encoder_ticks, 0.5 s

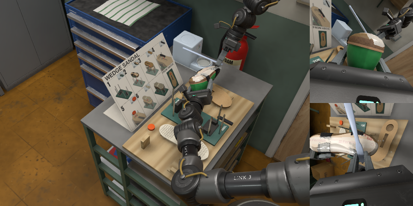R joints 102 53 -115 107 -44 9 -49, 542 -267 263, 19 45 -87, 29 -88 -39, 17. L joints 51 18 -81 85 -4 9 -100, 554 -122 240, 25 -97 -8, -85 -25 46, 73. Torso joints 878. Base. Camera 251 726 1096, 36 -56 -74, -85 -53 0
3205,2651,737,3266,1543,2147,1492,17,2630,2255,1130,3020,2002,2147,912,73,878,0,0,2048

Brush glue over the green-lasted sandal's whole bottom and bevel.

3126,2680,749,3116,1611,2363,1416,0,2622,2252,1135,3016,2013,2161,911,65,878,0,0,2048
